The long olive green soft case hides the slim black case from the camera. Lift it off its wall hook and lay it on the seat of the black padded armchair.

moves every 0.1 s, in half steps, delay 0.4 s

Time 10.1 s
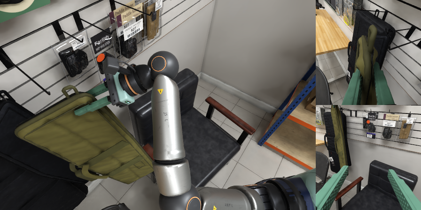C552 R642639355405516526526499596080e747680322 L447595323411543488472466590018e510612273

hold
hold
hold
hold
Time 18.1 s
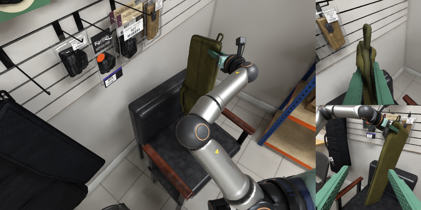C552 R642639355405516526526500596080e747680322 L554627423476532592597510522017e521611314

hold
hold
hold
hold
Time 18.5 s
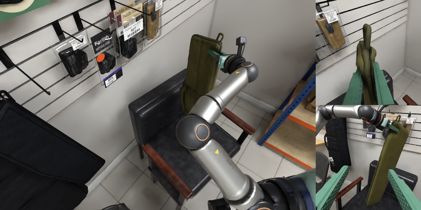C552 R642639355405516526526500596080e747680322 L554626423476532592597510522017e521611314

hold
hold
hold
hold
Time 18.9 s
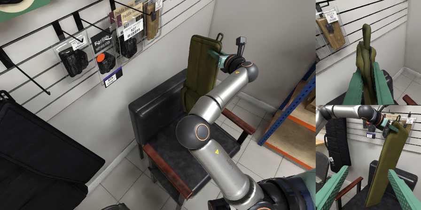C552 R642639355405516526526500596080e747680322 L554626423476532592597510522017e521611314

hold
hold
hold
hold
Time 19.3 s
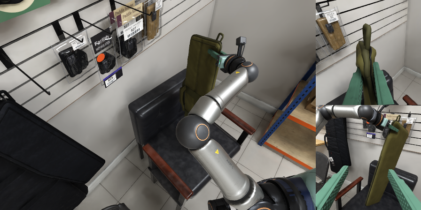C552 R642639355405516526526500596080e747680322 L554626423476532592597510522017e521611314

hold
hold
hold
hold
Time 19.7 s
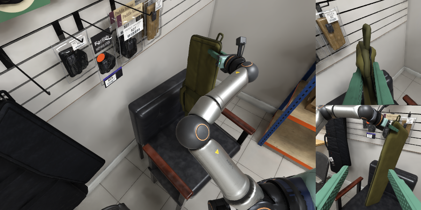C552 R642639355405516526526500596080e747680322 L554626423476532592597510522017e521611314

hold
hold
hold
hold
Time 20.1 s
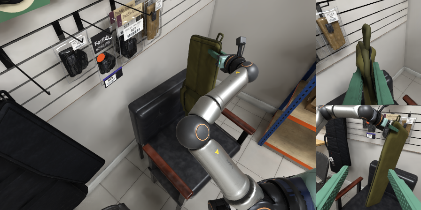C552 R642639355405516526526500596080e747680322 L554626423476532592597510522017e521611314

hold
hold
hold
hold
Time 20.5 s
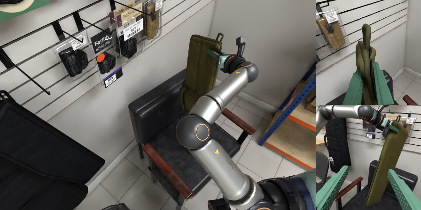C552 R642639355405516526526500596080e747680322 L554626423476532592597510522017e521611314

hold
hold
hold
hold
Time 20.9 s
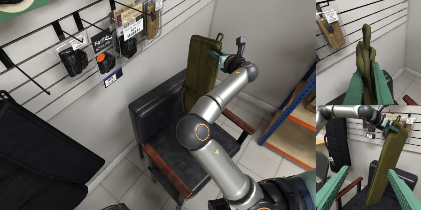C552 R642639355405516526526500596080e747680322 L554626423476532592597510522017e521611314

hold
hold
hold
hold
